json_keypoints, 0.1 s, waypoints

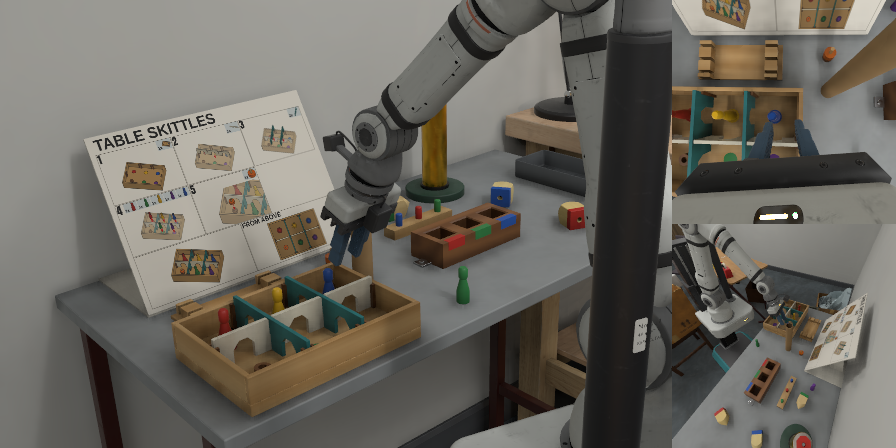R 499 179 109, 37 15 -92, 38 -93 0, 30. Camera -613 614 641, 87 -33 -38, -37 -93 -5
{"arm": {"points": [454.2, 160.9, 218.6, 489.5, 202.2, 108.6, 508.5, 155.5, 108.8]}}

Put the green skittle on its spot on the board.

{"arm": {"points": [445.5, 132.2, 221.8, 478.6, 177.6, 112.0, 501.2, 124.8, 112.0]}}
